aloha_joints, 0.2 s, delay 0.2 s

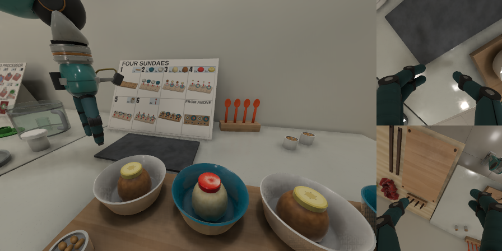R joints 62 135 -38 114 -62 89 70, 271 -503 346, 20 -17 -97, -47 85 -25, 112, tips 0 -65 145, 12 64 147, -12 63 147. L joints 88 87 -87 115 -83 73 -74, 394 328 88, 0 -1 -100, -50 -87 1, 49, tips 0 34 146, 12 -33 147, -12 -32 146. Torso joints 487. Base. Head 19 22. Camera 195 30 222, 88 31 -37, 33 -94 0
[1.532, 1.511, -1.527, 2.012, -1.446, 1.276, -1.294, 0.39, 0.000, 0.034, 0.146, 0.012, -0.033, 0.147, -0.012, -0.032, 0.146, 1.080, 2.353, -0.663, 1.988, -1.081, 1.559, 1.228, 0.89, 0.000, -0.065, 0.145, 0.012, 0.064, 0.147, -0.012, 0.063, 0.147, 0.487, 0.000, 0.000, 0.000, 0.336, 0.384]

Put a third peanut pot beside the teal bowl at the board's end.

[1.531, 1.514, -1.527, 2.013, -1.446, 1.275, -1.295, 0.39, 0.000, 0.034, 0.146, 0.012, -0.033, 0.147, -0.012, -0.033, 0.147, 1.081, 2.354, -0.660, 1.991, -1.080, 1.560, 1.231, 0.89, 0.000, -0.065, 0.145, 0.012, 0.064, 0.147, -0.012, 0.064, 0.147, 0.487, -0.004, 0.011, -0.197, 0.335, 0.384]
